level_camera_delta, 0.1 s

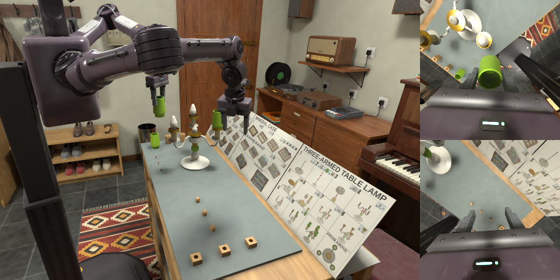R 96 343 863, 8 98 19, 91 1 -41, 68. L -233 327 1155, -1 100 0, -43 0 -90, 52. Base. Camera 714, 1 41 91, 100 -1 0

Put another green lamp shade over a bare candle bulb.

R500500500 L539478492500500500490 B500500500
